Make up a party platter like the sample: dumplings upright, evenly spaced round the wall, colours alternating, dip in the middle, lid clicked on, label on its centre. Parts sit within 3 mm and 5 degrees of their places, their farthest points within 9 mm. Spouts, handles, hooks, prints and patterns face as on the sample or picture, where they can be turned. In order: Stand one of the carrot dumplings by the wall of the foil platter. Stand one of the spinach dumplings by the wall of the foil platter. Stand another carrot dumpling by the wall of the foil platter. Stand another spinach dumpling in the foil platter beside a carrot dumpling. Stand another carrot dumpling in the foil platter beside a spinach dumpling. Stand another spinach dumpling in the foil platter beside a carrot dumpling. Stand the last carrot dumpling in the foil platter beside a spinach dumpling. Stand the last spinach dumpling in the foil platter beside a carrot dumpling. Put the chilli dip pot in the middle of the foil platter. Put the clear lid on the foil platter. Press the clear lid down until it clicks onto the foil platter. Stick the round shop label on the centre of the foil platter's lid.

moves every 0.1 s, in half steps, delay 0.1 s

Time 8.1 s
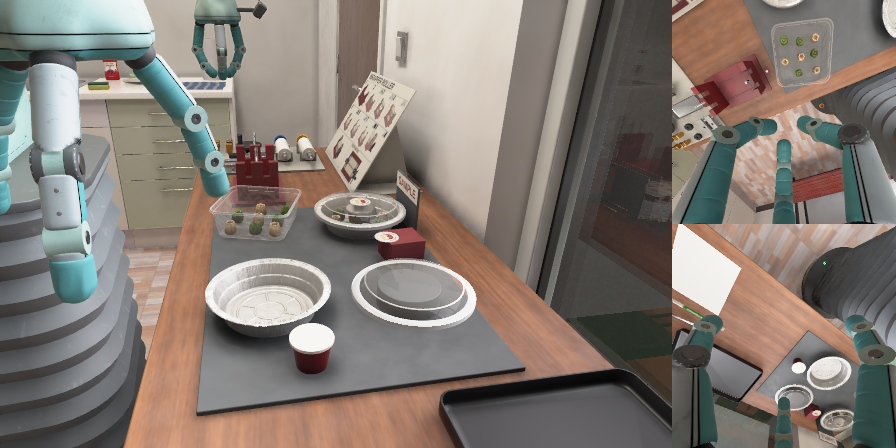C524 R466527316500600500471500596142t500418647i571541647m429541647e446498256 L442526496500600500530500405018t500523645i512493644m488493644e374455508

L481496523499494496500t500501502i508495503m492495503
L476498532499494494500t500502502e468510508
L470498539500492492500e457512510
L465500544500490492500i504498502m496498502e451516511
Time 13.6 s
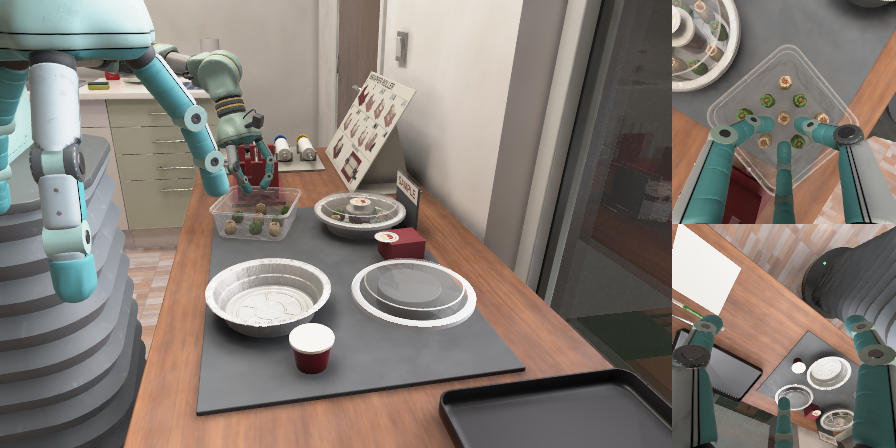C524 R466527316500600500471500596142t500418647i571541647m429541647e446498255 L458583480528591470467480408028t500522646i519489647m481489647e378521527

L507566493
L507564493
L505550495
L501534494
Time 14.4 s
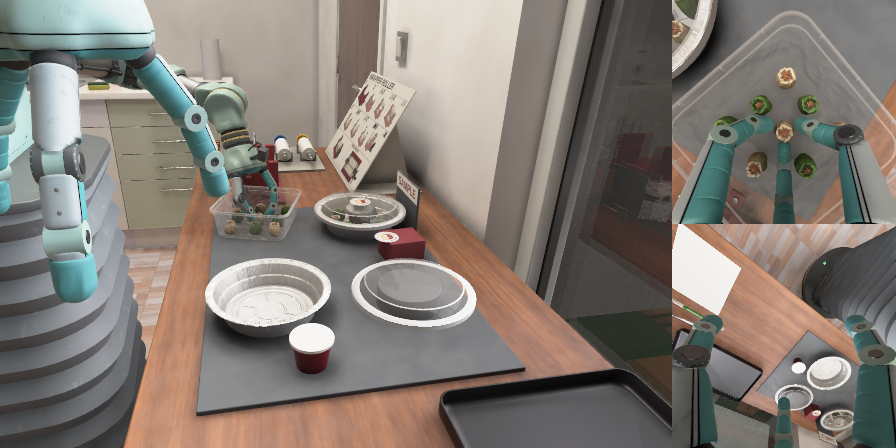C524 R466527316500600500471500596142t500418647i571541647m429541647e446498255 L460597478528591470468480408028t500522646i519489647m481489647e382527526

Lt500496500i496502500m504502500
Lt500495500
hold
Lt500497499i495503498m505503498
L498496500t500497499i494503498m506503498
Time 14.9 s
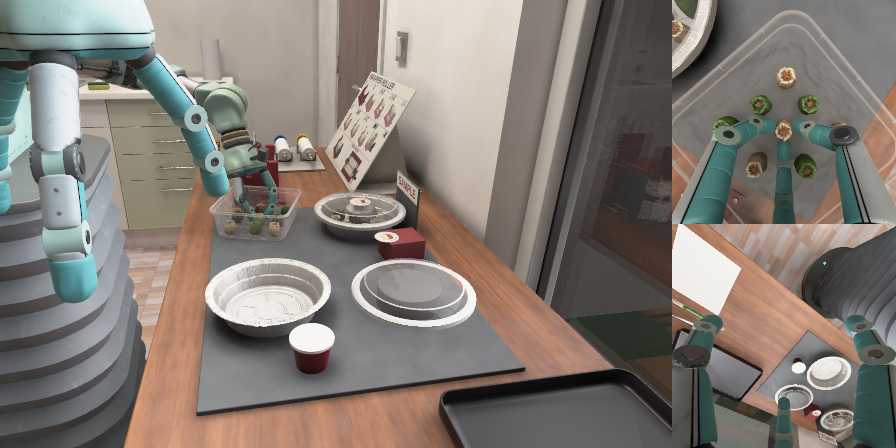C524 R466527316500600500471500596142t500418647i571541647m429541647e446498255 L460598479528591470468480408022t500518647i516491647m484490647e382527526

L498484502
L495468503t500497499
L493450505
L491436506m504502498
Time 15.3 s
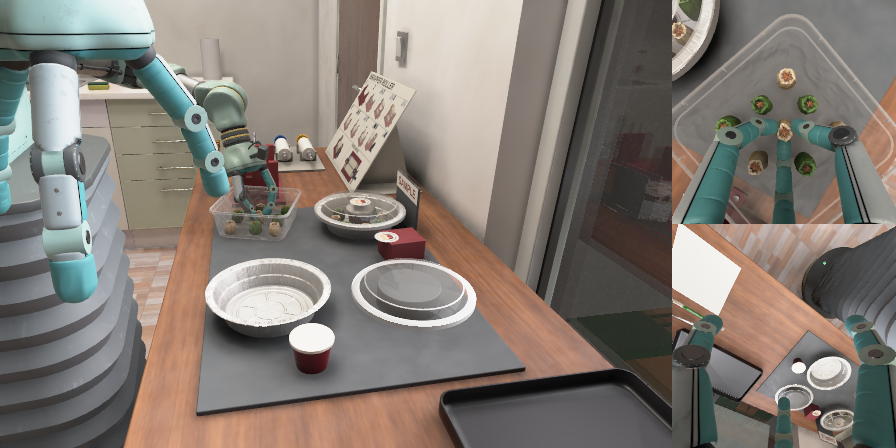C524 R466527316500600500471500596142t500418647i571541647m429541647e446498255 L460596479528591470468480408018t500518646i514492646m486492647e381526526

L490428508m503502498
L491424504500502500500i497502499m503502499
L495416485500506500500t500498499i498501499m502501499e508466501
L502414456500510500500e531468498
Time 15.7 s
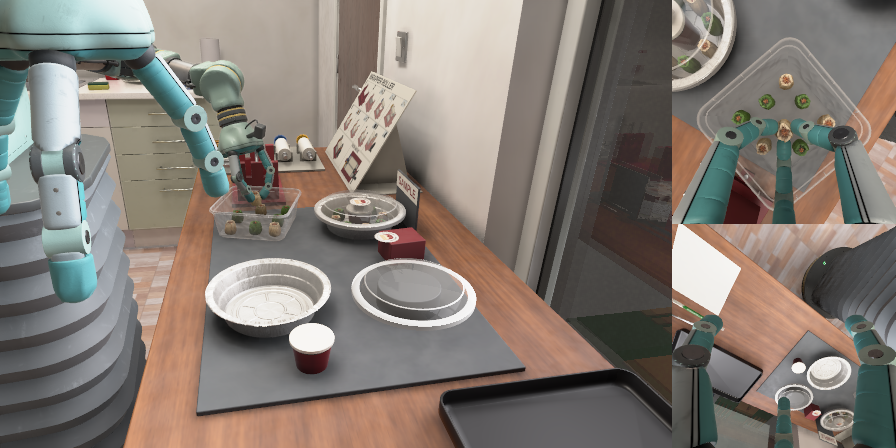C524 R465527316500600500471500596142t500418647i571541647m429541647e446498255 L458585480528591470467480408017t500517646i514492646m486492646e379522527

L512434413502516500500t500499500e571478489
L523462378502520502500
L529486355502526502500t500498500
L533494345502532502500t500498499
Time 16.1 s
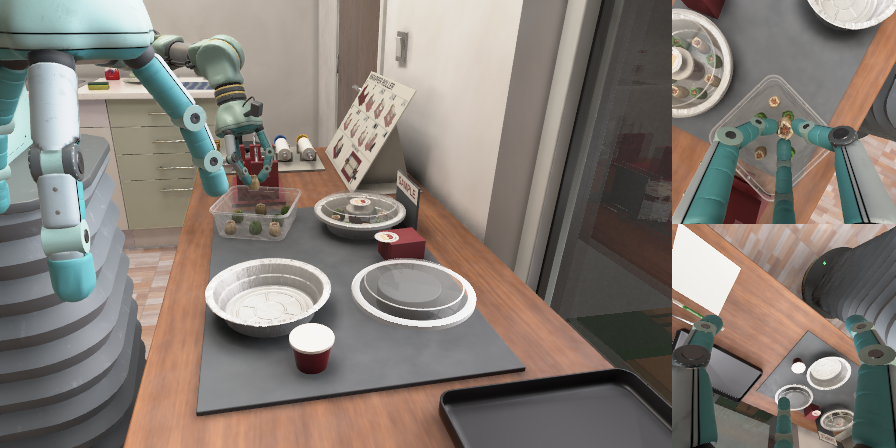C524 R465527316500600500471500596142t500418647i571541647m429541647e446498256 L461573465524592468459480411018t500518647i514492646m486492647e393518525

L534498344502538500500
L533498345500542500500
L531496345500544500500t500499500i498501500
L531496345498544500500i498501499
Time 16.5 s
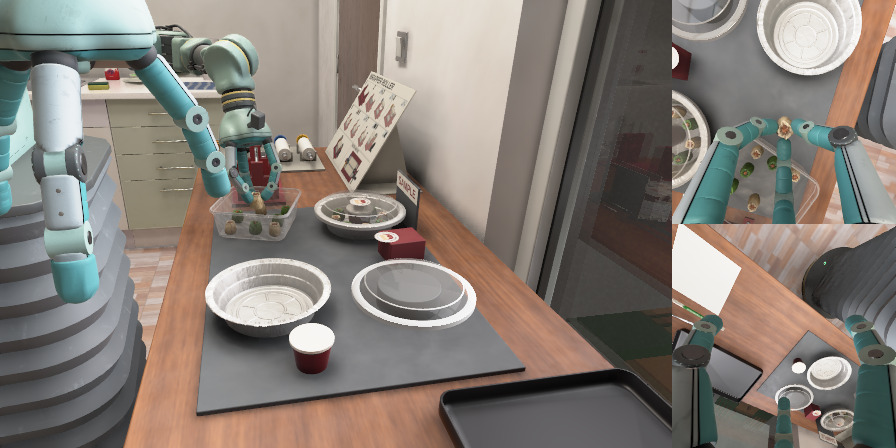C524 R466527316500600500471500596142t500418647i571541647m429541647e446498256 L466573442517592466443481420018t500517646i514492646m486492647e412519517

L531498345498542500500
L533498345496538499500
L533498347496532499500
L530504351496524497500m502501499
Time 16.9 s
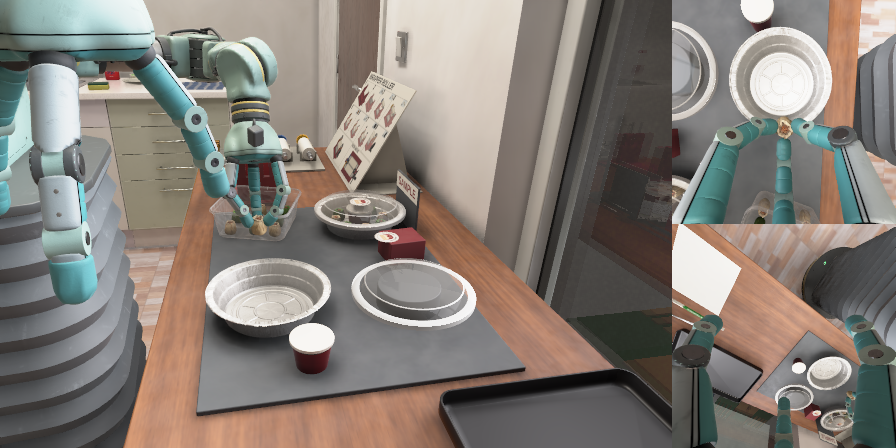C524 R466527316500600500471500596142t500418647i571541647m429541647e446498256 L472573416508592462425480437018t500518647i514492647m486492646e434520500

L524528372498520498500i499501500m501501500
L519556402498516498500
L511564443498512500500
L502554476
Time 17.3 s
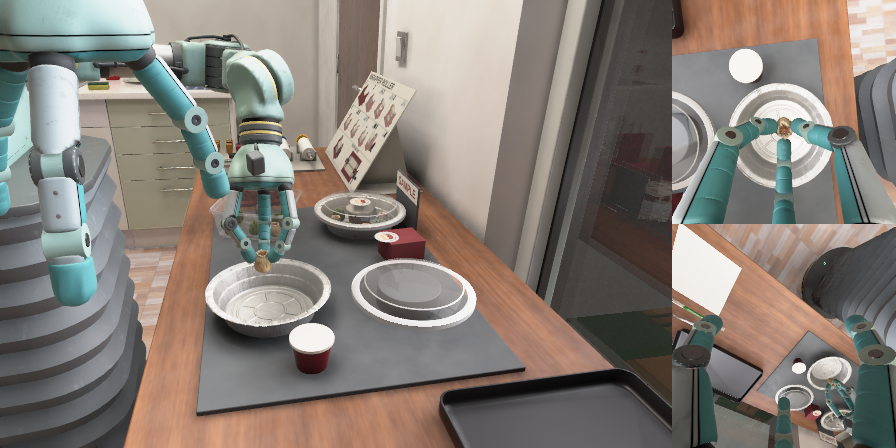C524 R466528316500600500471500596142t500418647i571541647m429541647e446498256 L477577393503592460417480448019t500518647i515492647m485492647e448523482

L499530496
L498514502498502498500
L498502502
hold
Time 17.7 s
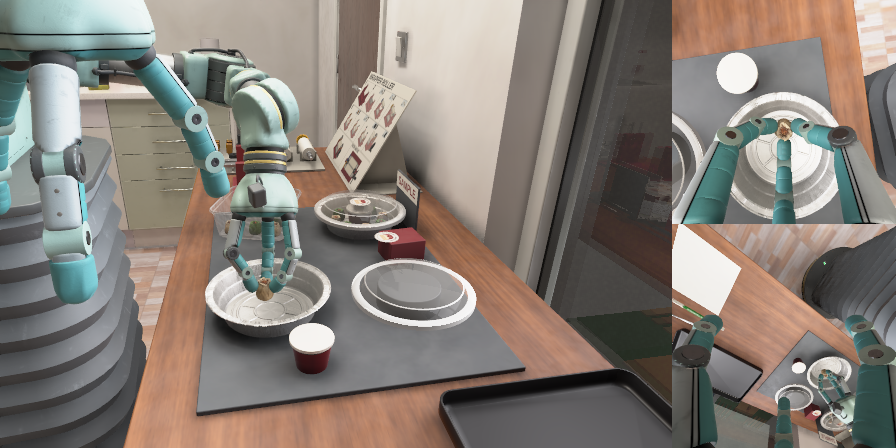C524 R466527316500600500471500596142t500418647i571541647m429541647e446498256 L477585390501591459416479450019t500518647i515492647m485492647e449528479

hold
hold
hold
hold
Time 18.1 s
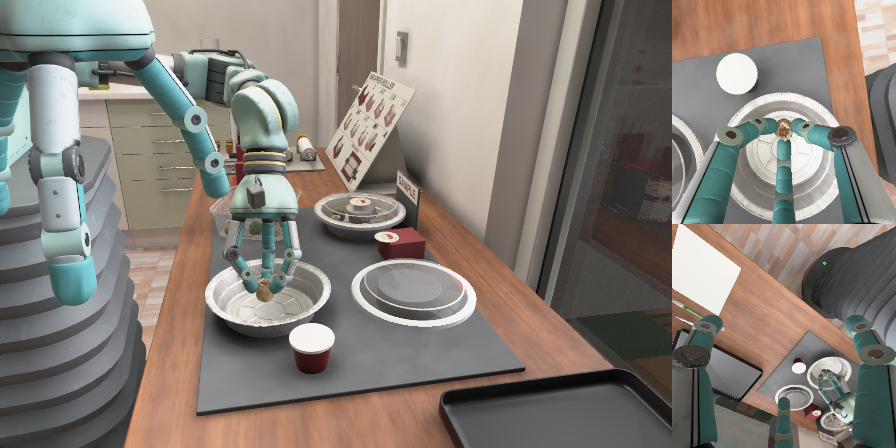C524 R466527316500600500471500596142t500418647i571541647m429541647e446498256 L477585390502591459415480451019t500518647i515492647m485492647e448528479

L497496504
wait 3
L498512500
L498528498
L497550493
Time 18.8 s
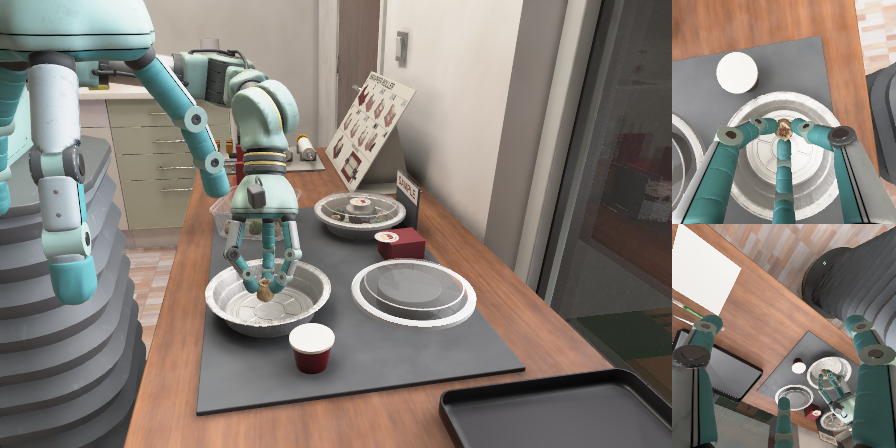C524 R466527316500600500471500596142t500418647i571541647m429541647e446498256 L478586390502591459415480451019t500518647i515492647m485492647e448528479

L498562491
L496558491
L497542493
L497522495
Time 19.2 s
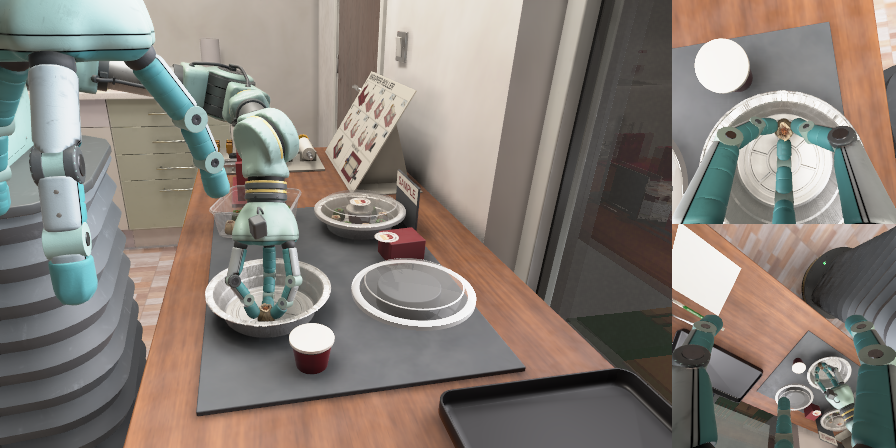C524 R466527316500600500471500596142t500418647i571541647m429541647e446498256 L478596389502591459415480451019t500518647i515492647m485492647e448534477

hold
hold
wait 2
Lt500500499i499500499m501500499
Lt500502499i501499499m499499499
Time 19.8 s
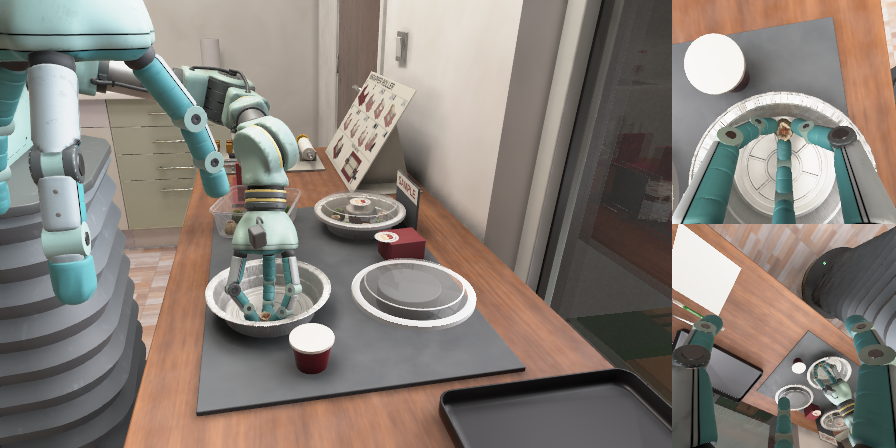C524 R466527316500600500471500596142t500418647i571541647m429541647e446498256 L478598388502591459415480451019t500518647i515492647m485492647e448536476

Lt500503500i503498500m497498500
Li503498500m497498500
hold
L498496502
L499484506
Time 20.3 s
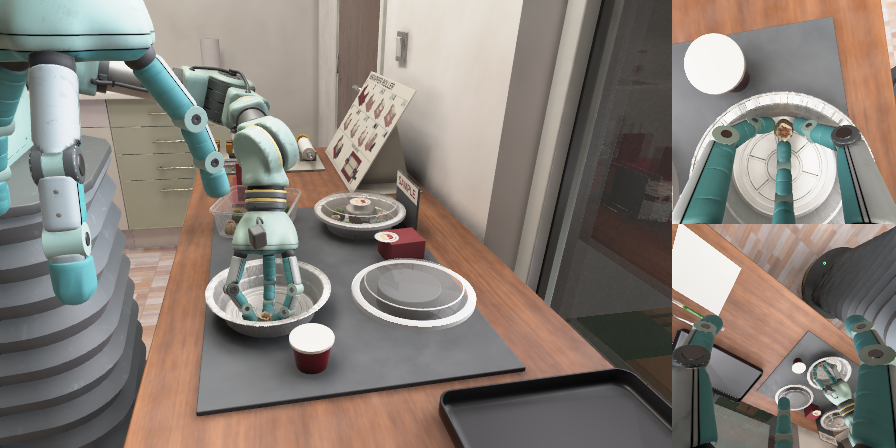C524 R466527316500600500471500596142t500418647i571541647m429541647e446498256 L478598388502591459415480451026t500521647i518490647m482490647e448536476

L498468510
L497446516
L494426519500498500500
L495408526502494500500
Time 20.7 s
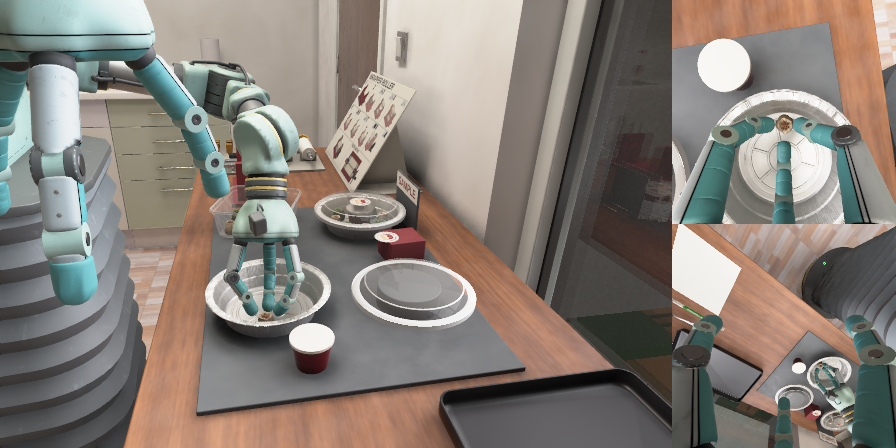C524 R466527316500600500471500596142t500418647i571541647m429541647e446498256 L478592390502591459415480451026t500521647i518490647m482489647e448534478

L495400536502490500500
L491410568504484503500
L485428599504478503500
L482456629504472503500e432476599
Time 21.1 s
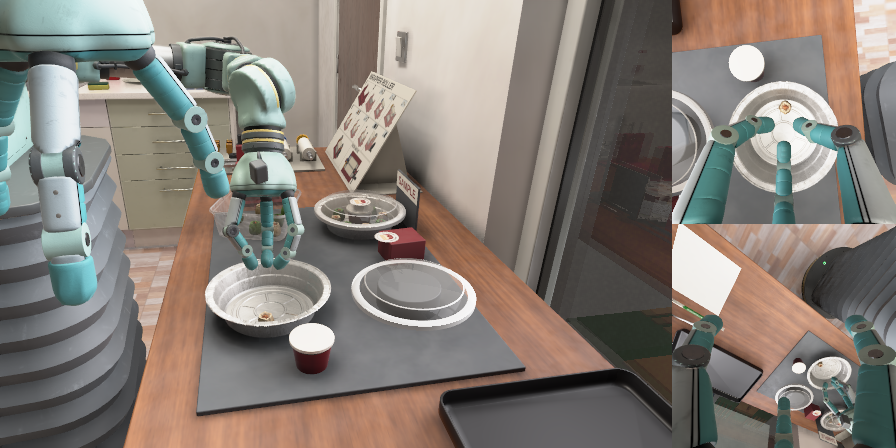C524 R466528316500600500471500596142t500418647i571541647m429541647e446498256 L477576400505592461420480443026t500521647i518490647m482489647e445521487

L479476645504464501500
L478492650506454501500
L475498652506442501500
L476498650504434501500
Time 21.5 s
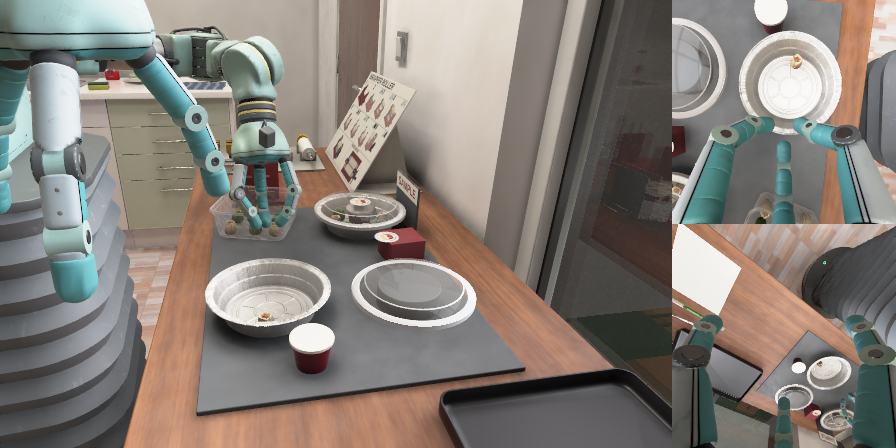C524 R466527316500600500471500596142t500418647i571541647m429541647e446497255 L474573425513593466437481425026t500521647i518490647m482489647e429519505

L476498650502430500500
L478498650500430498500
L477498652499432496500
L477498652497442495500
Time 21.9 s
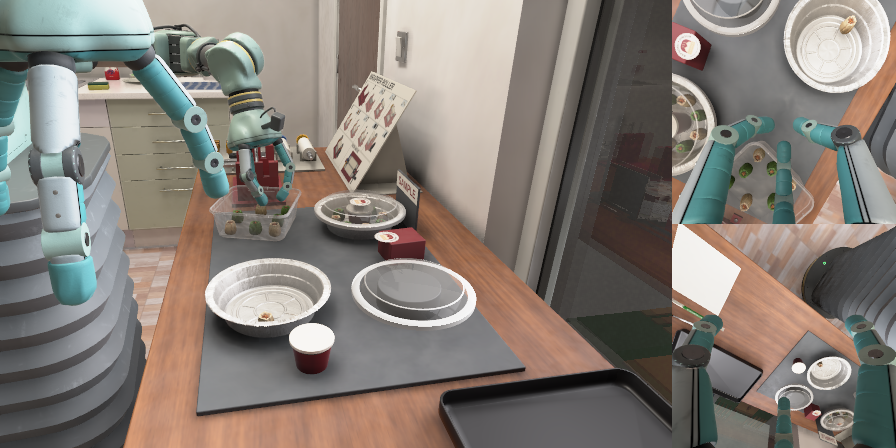C524 R466527316500600500471500596142t500418647i571541647m429541647e446498255 L471573447525593473467482407026t500521647i518490647m482489647e414519516

L478500649497452495500
L479512634496464497500
L483528613496472497500
L488536575498480498500
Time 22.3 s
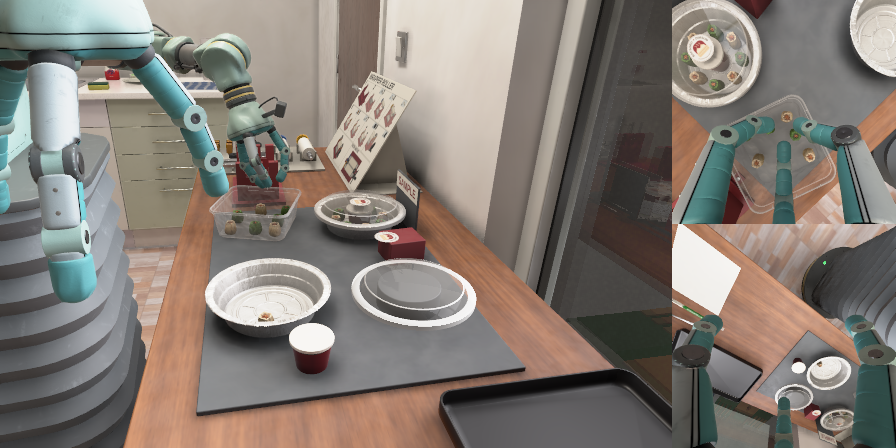C524 R465527316500600500471500596142t500418647i571541647m429541647e446497255 L468575474534592479495480402026t500521647i518490647m482489647e390520526

L493536539498486498500
L497524514500492498500
hold
hold
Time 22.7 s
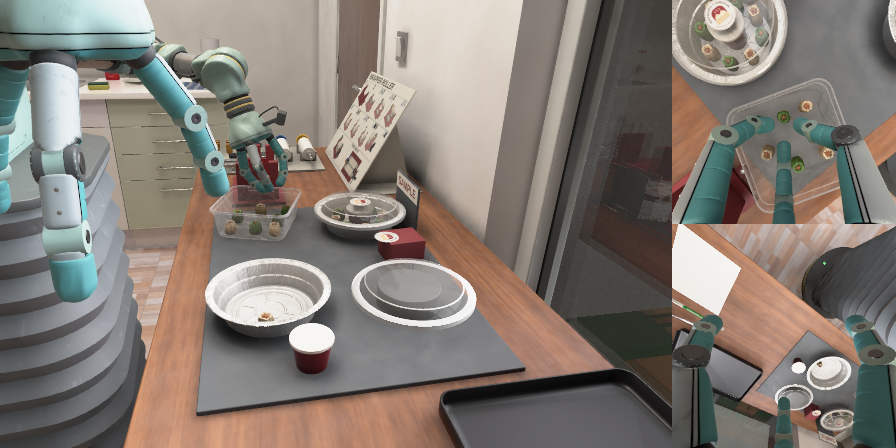C524 R466527316500600500471500596142t500418647i571541647m429541647e446497255 L467580479536591481501479402026t500521647i518490647m482489647e386521526

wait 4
L498498498
hold
hold
hold
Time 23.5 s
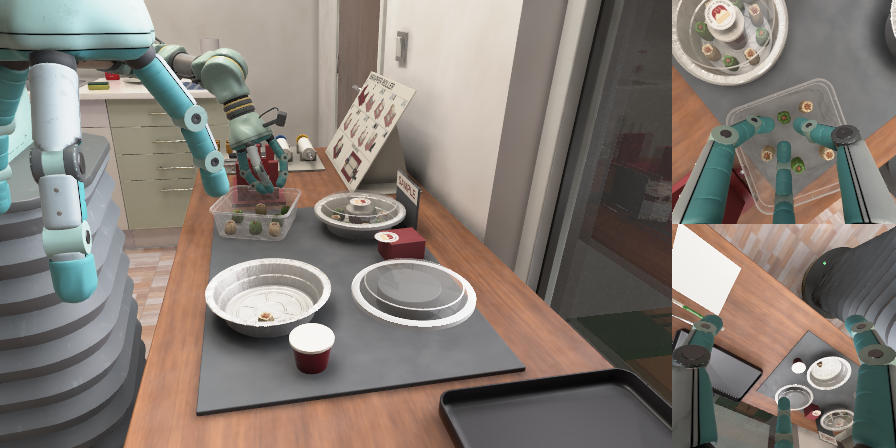C524 R466527316500600500471500596142t500418647i571541647m429541647e446497255 L467580479536591481501480402026t500521647i518490647m482489647e386522526

L498510498t500501500i501499500m499500500
L501524496
L505544497t500501500
L509558496
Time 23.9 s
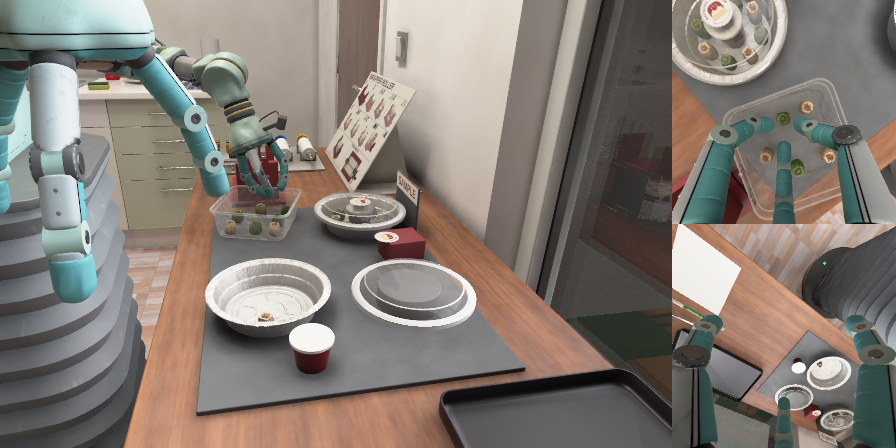C524 R465527316500600500471500596142t500418647i571541647m429541647e446497255 L467583478536591481501480402028t500521647i519489647m481489647e386523526

L509566496
L507564495
L505552495
L503536496
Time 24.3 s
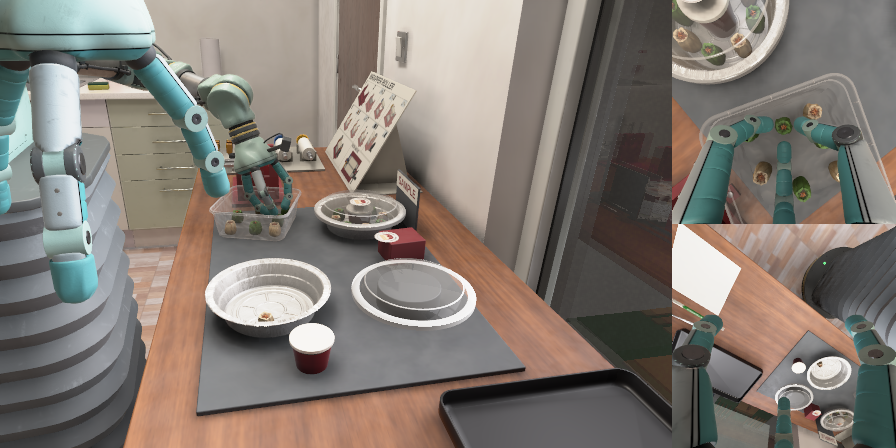C524 R466527316500600500471500596142t500418647i571541647m429541647e446497255 L469594478536591481501479402028t500522647i519489647m481489647e388528525

hold
hold
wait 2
Lt500498499i498501499m502501499
Lt500496499i495503498m505503498
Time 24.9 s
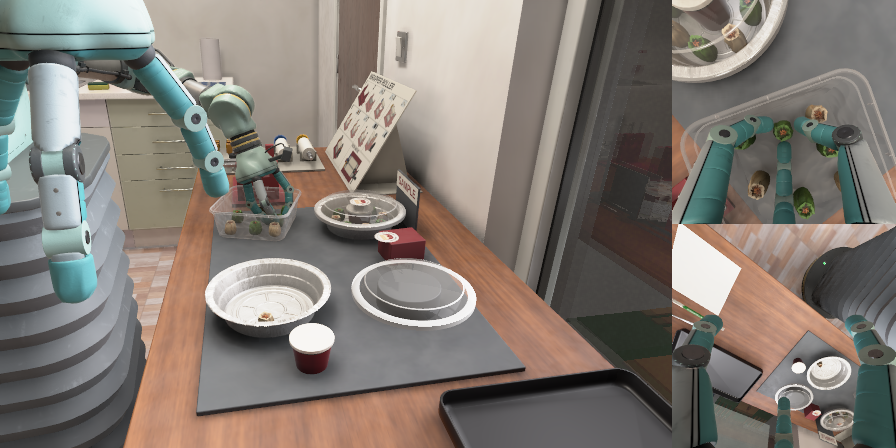C524 R466527316500600500471500596142t500418647i571541647m429541647e446497255 L470597477536591481501480402028t500522647i519489647m481489647e389530524

Lt500496500i497502500m503502500
L498498500t500499499i498501499m502501499
Lt500498499i497502499m503501499
Lt500497499i496502498m504502498
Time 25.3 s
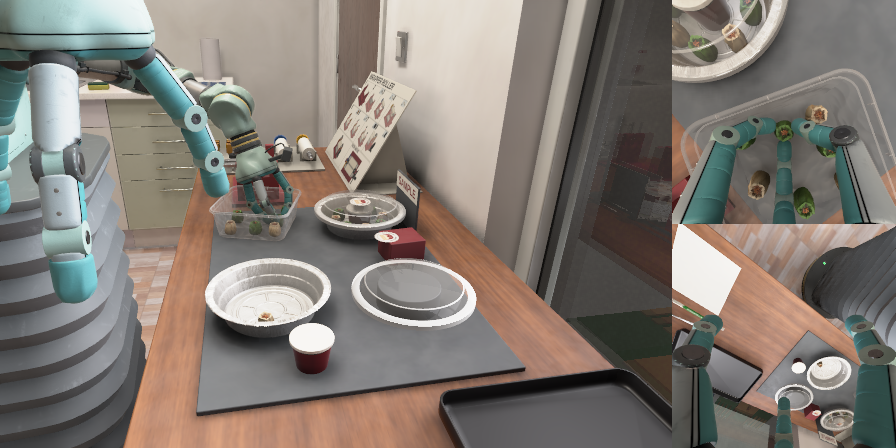C524 R466527316500600500471500596142t500418647i571541647m429541647e446497255 L470597477536591481501480402022t500519646i516490646m484491646e389530524

L498490502
L496476501
L493456503
L489438504
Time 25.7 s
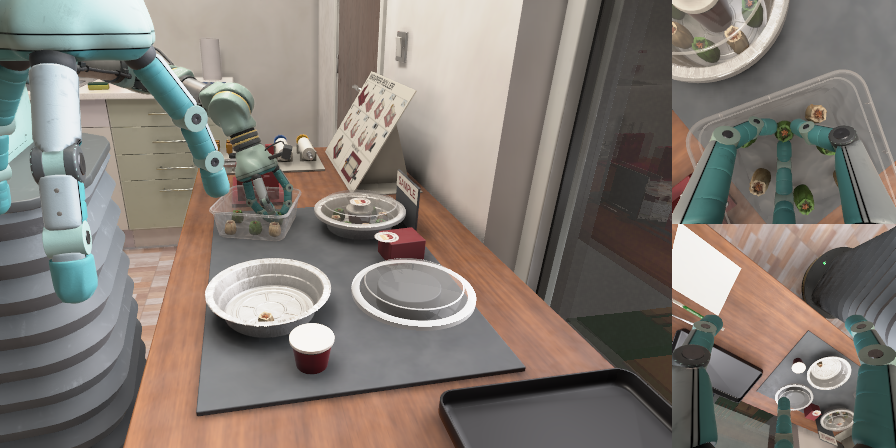C524 R466527316500600500471500596142t500418647i571541647m429541647e446497255 L469596477536591482501480402019t500517646i515491645m485491646e389529524

L487426504
L487420504
L490418486500502500500
L499416453500504500500
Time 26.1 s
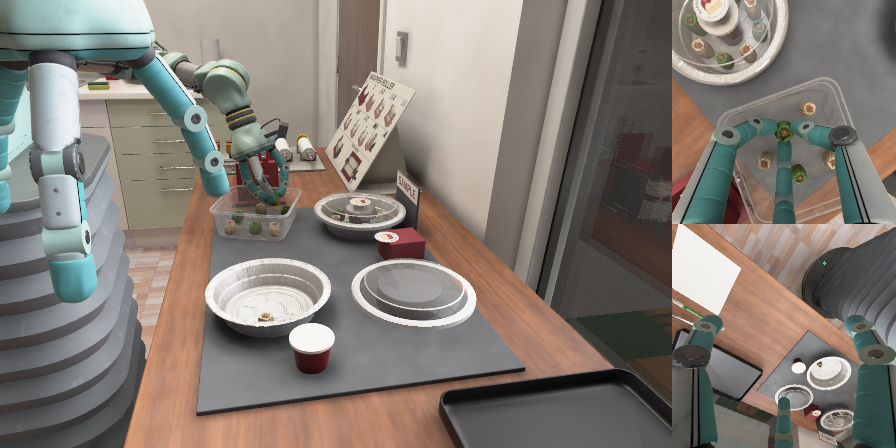C524 R465527316500600500471500596142t500418647i571541647m429541647e446497255 L468582478537591482501480402019t500517646i515491645m485491646e386523526

L509430410500506502500e570476485
L520456373500508502500e605486471
L526480350500512502500
L530494339500514500500
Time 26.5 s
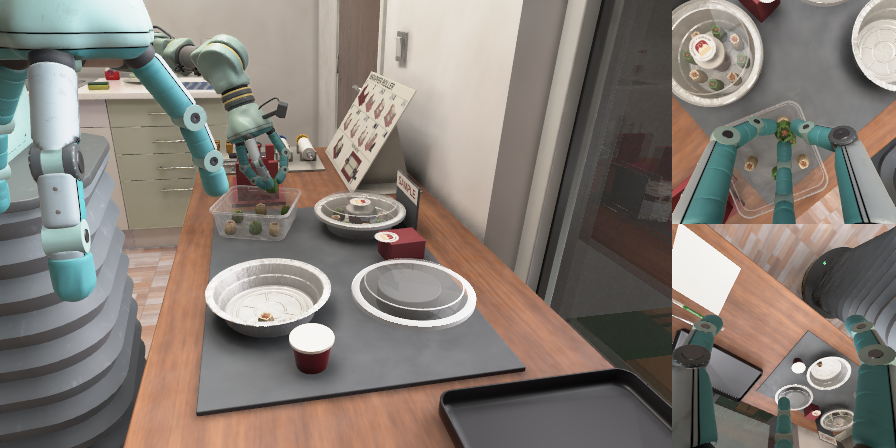C524 R465527316500600500471500596142t500418647i571541647m429541647e446497255 L470574463535591480498480402019t500517646i515491645m485492646e395520524

L531496337500518500500
L531496337500518500500
L531496337500520500500
L531496337500520498500
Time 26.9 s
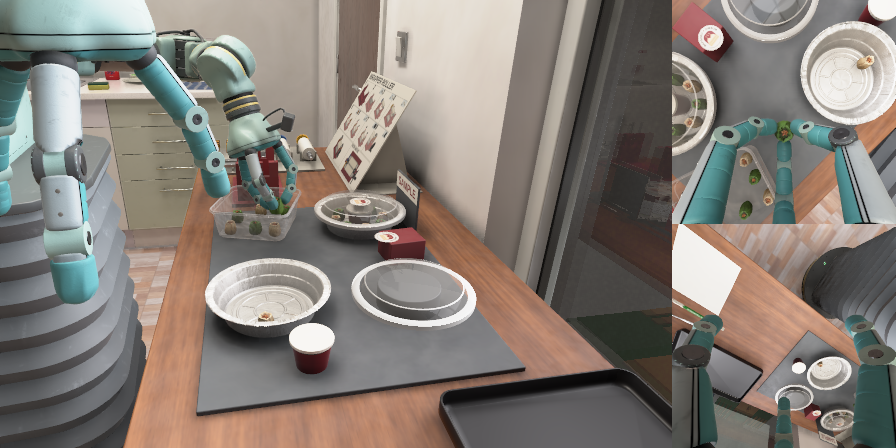C524 R466527316500600500471500596142t500418647i571541647m429541647e446498255 L476573436533592477488480403019t500517646i515491645m485492646e419521513

L531498337498518498500
L528498338498514498500
L526514350498510500500
L522542374
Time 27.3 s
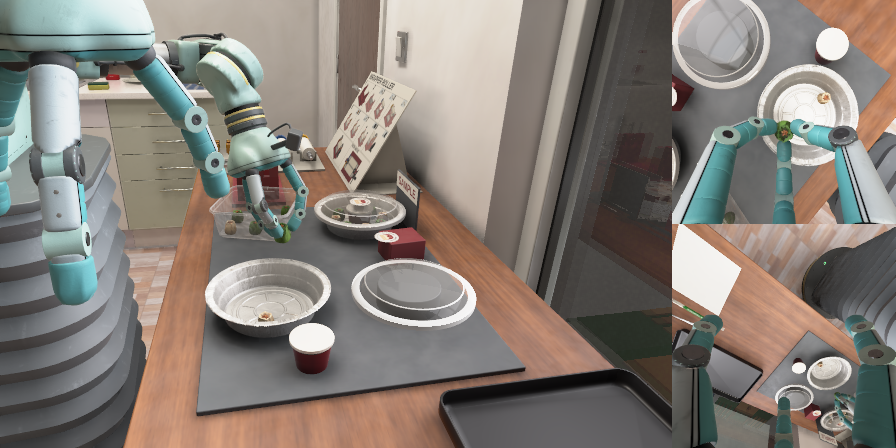C524 R466527316500600500471500596142t500418647i571541647m429541647e446498255 L481573408531592474479480404019t500517646i515491645m485492646e440522493

L515560411498506500500
L507562452
L501544482
hold
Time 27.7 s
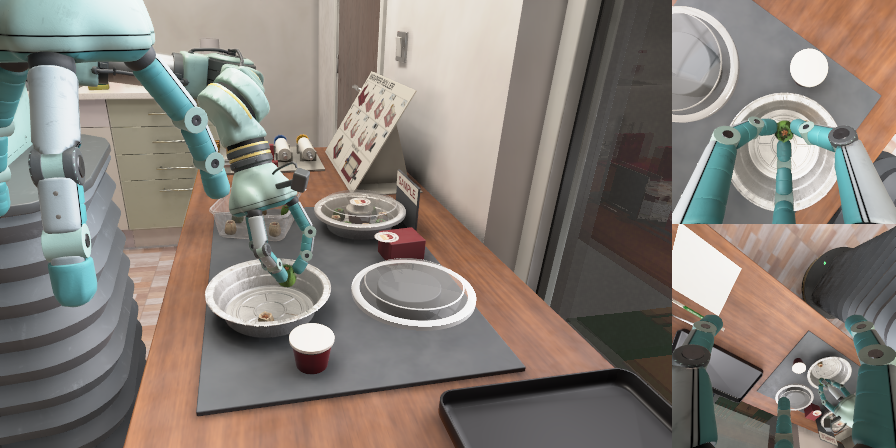C524 R466527316500600500471500596142t500418647i571541647m429541647e446498256 L484583393530592473476479405019t500517646i515491645m485492645e449528478

L496508501
hold
hold
hold
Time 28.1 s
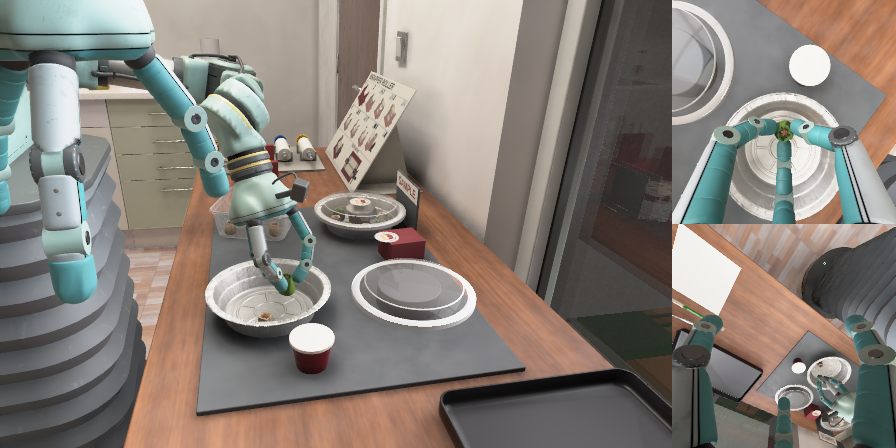C524 R466527316500600500471500596142t500418647i571541647m429541647e446498256 L484585393530591472476479405019t500517646i515491645m485492645e449530477

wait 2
L497496504
L497496504
L497496504
hold
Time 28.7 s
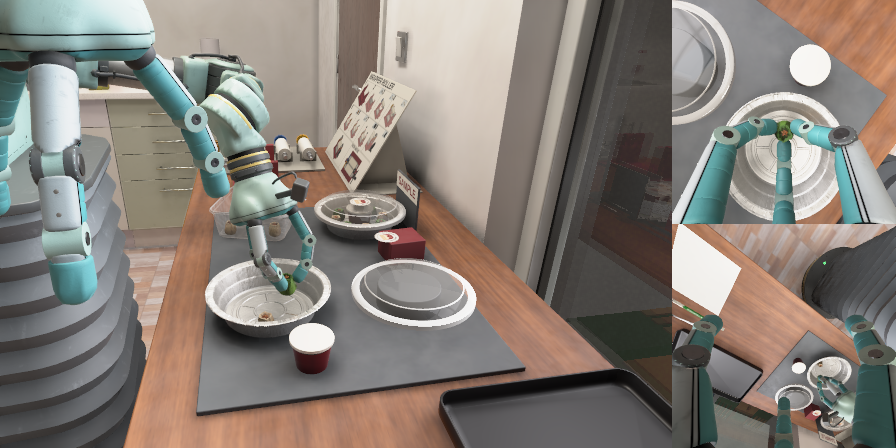C524 R466527316500600500471500596142t500418647i571541647m429541647e446498256 L484585393530591472476479405019t500517646i515491645m485492645e449530477

hold
L500512500
L502528498
L505550497
L507562495
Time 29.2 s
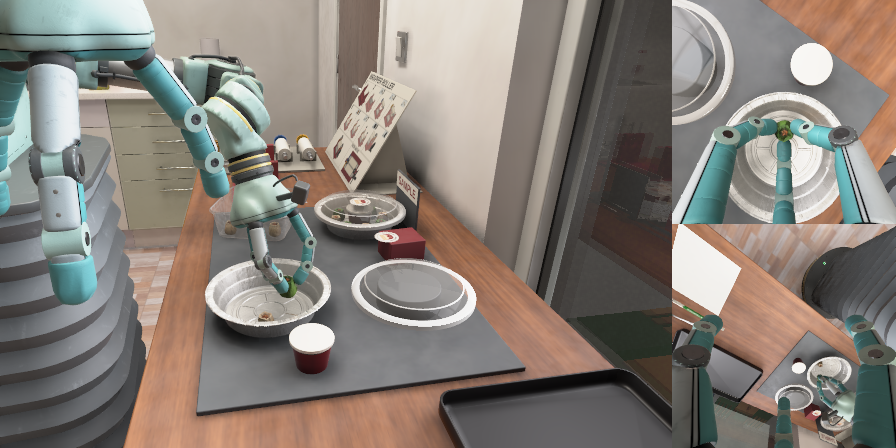C524 R466527316500600500471500596142t500418647i571541647m429541647e446498256 L485588393530591472476479405019t500517646i515491645m485492645e448533477

L505558495
L503544496
L500522498500500498500
hold
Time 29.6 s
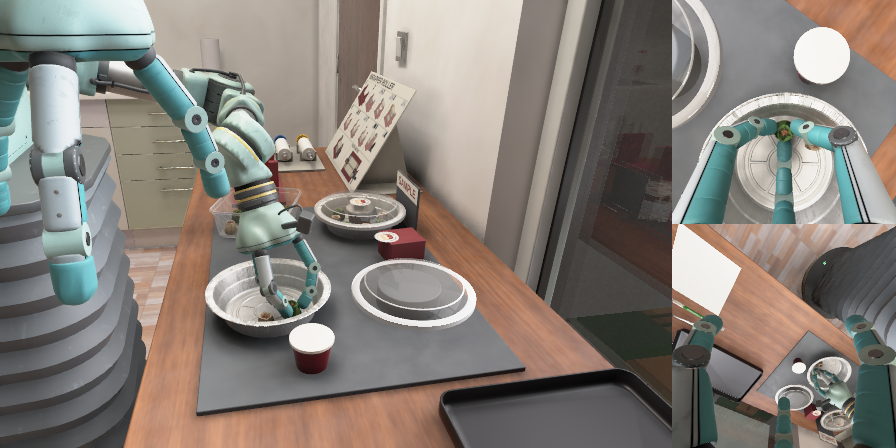C524 R466527316500600500471500596142t500418647i571541647m429541647e446498256 L486596392530591472476479405019t500517646i515491645m485492645e447538475

hold
hold
hold
L498498502t500500499i499501500m501501500
L498496502t500502501i501499501m499499501
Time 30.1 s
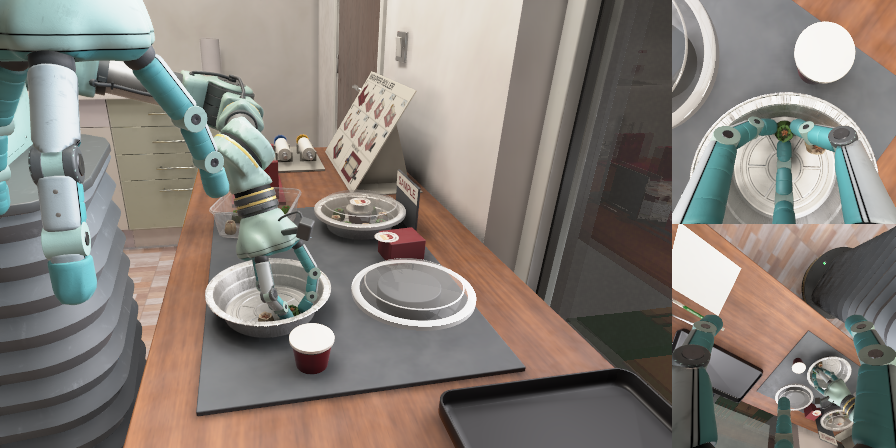C524 R466527316500600500471500596142t500418647i571541647m429541647e446498256 L486598392530591472475480405018t500517646i515491645m485492645e447539475

L495484505t500504501i503498501m497498501
L491466506
L488440512
L483420515502500500500
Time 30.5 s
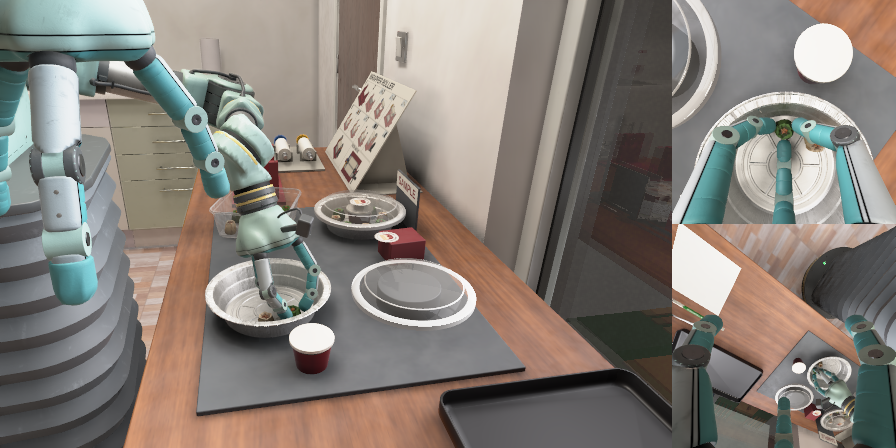C524 R466527316500600500471500596142t500418647i571541647m429541647e446498256 L486596392530591472475480405024t500520647i517490646m483490646e447537476

L479400525506498503500
L473394536509498504500e504422523
L468410571513498505500
L461436609517496505500
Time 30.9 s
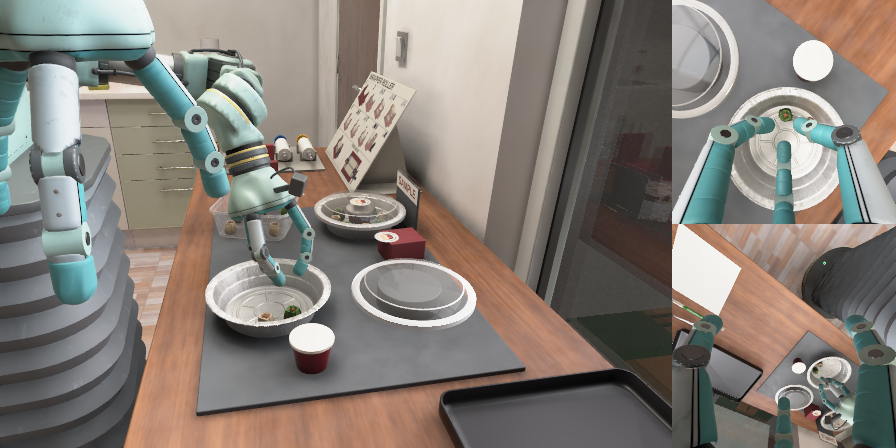C524 R466527316500600500471500596142t500418647i571541647m429541647e446498256 L483581396530592475476482405026t500521647i518489646m482490647e449526479

L460464639523494508500
L457482651529492509500
L459492653538492513500
L461496653544490514500
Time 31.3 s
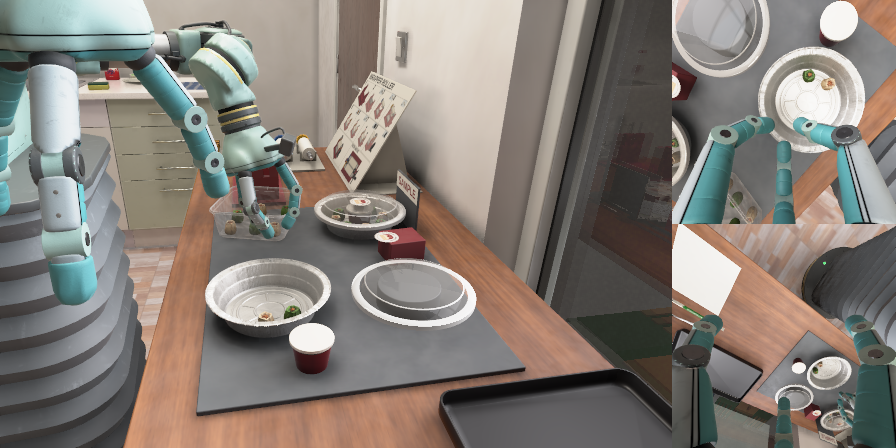C524 R466527316500600500471500596142t500418647i571541647m429541647e446497256 L477573416527595487479492402026t500521647i518489646m482490647e442515492

L461498651548488515500
L461498653550488516500
L459498653550488514500
L461498655550488514500
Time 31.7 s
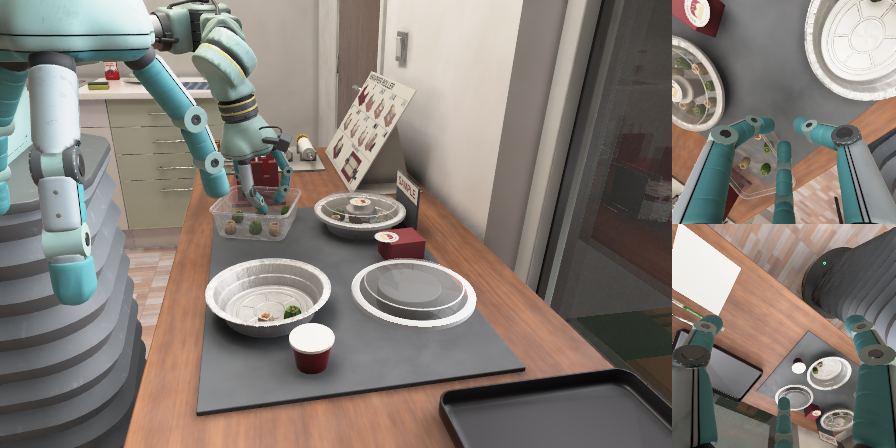C524 R466528316500600500471500596142t500418647i571541647m429541647e446498255 L470573443519597514485517403026t500521647i518489646m482490647e435504500

L461498655545490510500
L461500653537492509500e445476543
L463512642529494508500e442492546
L466526624523494506500
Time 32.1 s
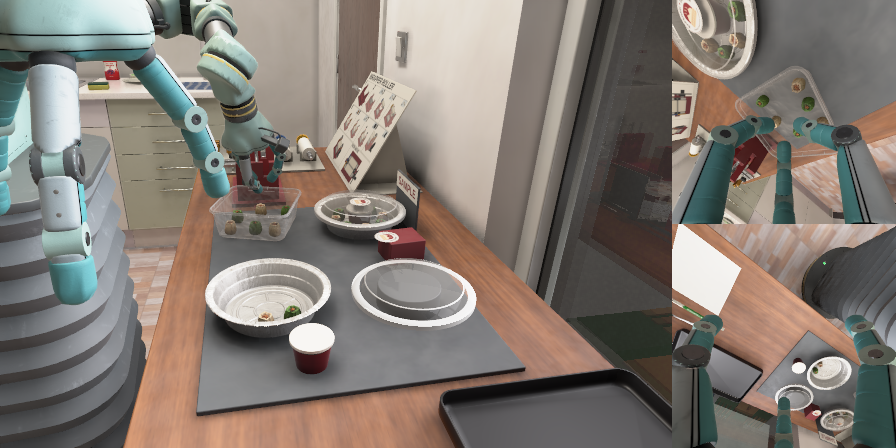C524 R466527316500600500471500596142t500418647i571541647m429541647e446498255 L463573473510591541489542410026t500521647i518489646m482490647e424496508

L476536585518496503500
L487538546514498503500
L493528517
L497514504
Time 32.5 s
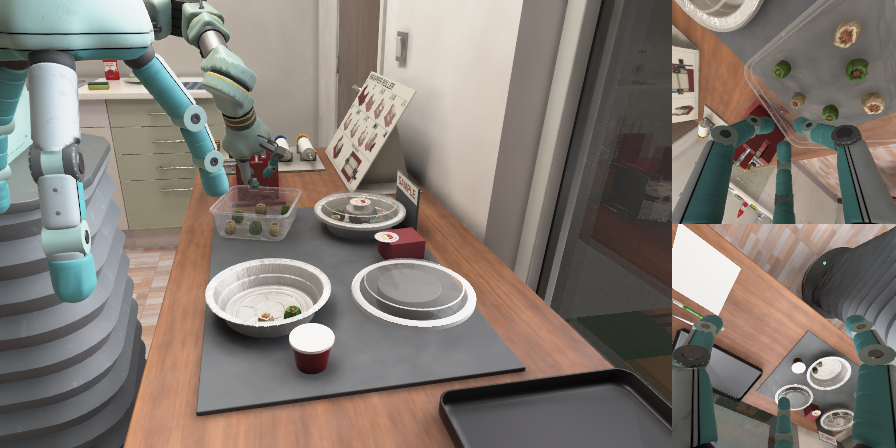C524 R465527316500600500471500596142t500418647i571541647m429541647e446498255 L459579487506586550490551414026t500521647i518489646m482490647e421498510

hold
hold
hold
hold
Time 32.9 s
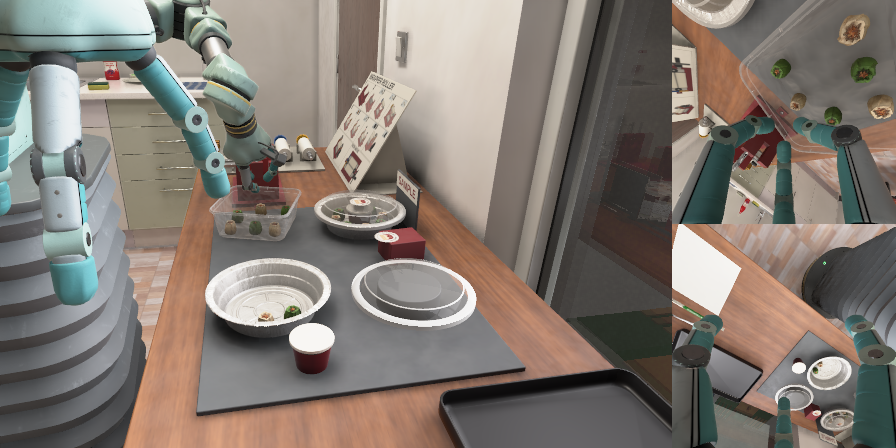C524 R466527316500600500471500596142t500418647i571541647m429541647e446498255 L459580487506586551489552415026t500521647i518489646m482490647e421499510

hold
L498498498
hold
hold
hold
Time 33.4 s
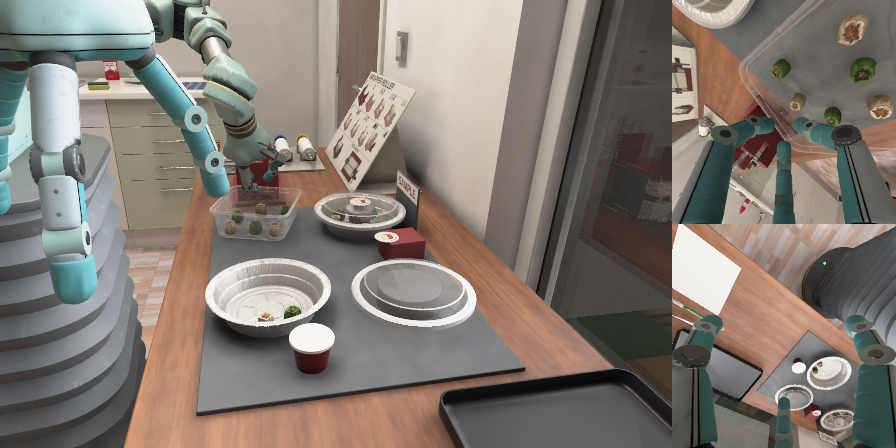C524 R466527316500600500471500596142t500418647i571541647m429541647e446498255 L459580487506586551489552415026t500521647i518489646m482490647e422499510

hold
L497510504t500501500i501500500m499499500
L497524506
L499544508
L500558510
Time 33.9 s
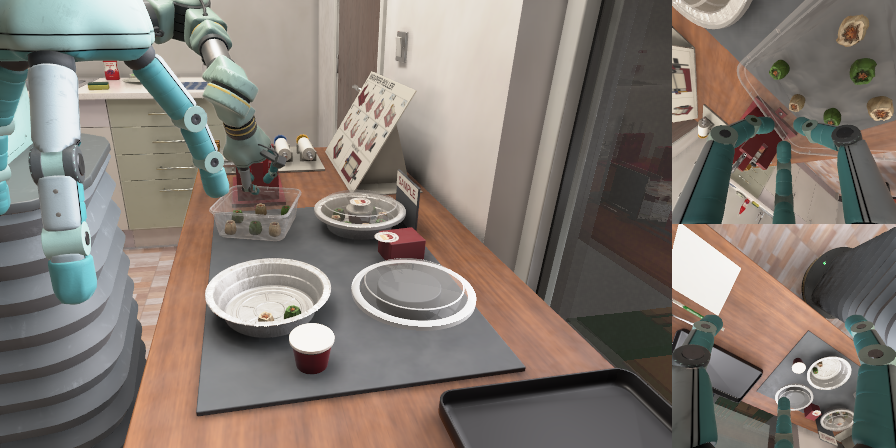C524 R466527316500600500471500596142t500418647i571541647m429541647e446498255 L459583487506586551489552415027t500522647i519489646m481489647e422501510

L500566512
L498566512
L498552510
L499536506
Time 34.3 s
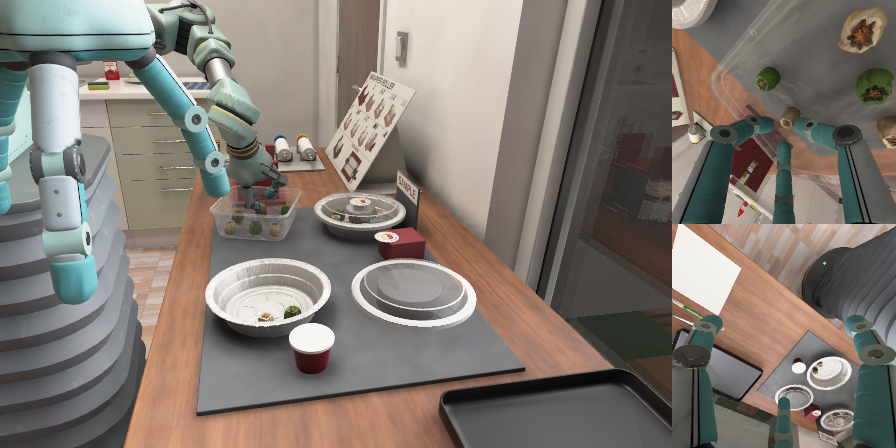C524 R466527316500600500471500596142t500418647i571541647m429541647e446498255 L459594489506586551489552415028t500522647i519489646m481489647e423509510

L499518504
hold
hold
Lt500502501
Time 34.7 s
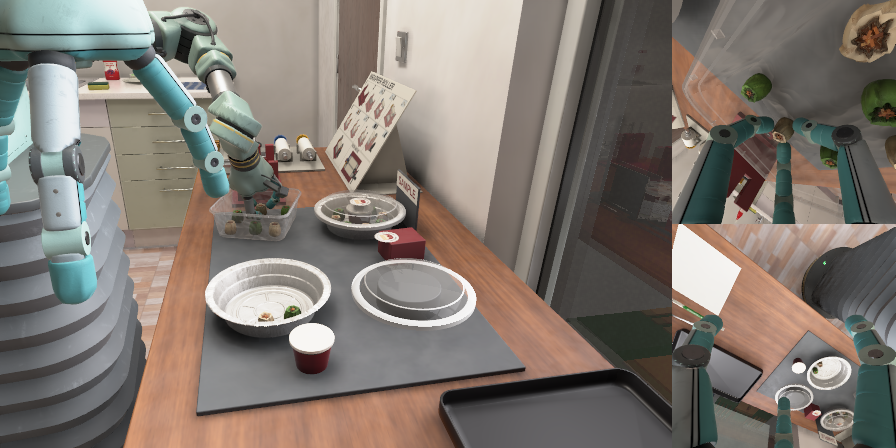C524 R465527316500600500471500596142t500418647i571541647m429541647e446498255 L459597489506586551489552415027t500520646i519489646m481489647e423510510

Lt500503501
hold
Lt500501501i499500500m501501500
Lt500498499i496502498m504503498
hold
Li496502499m504502499
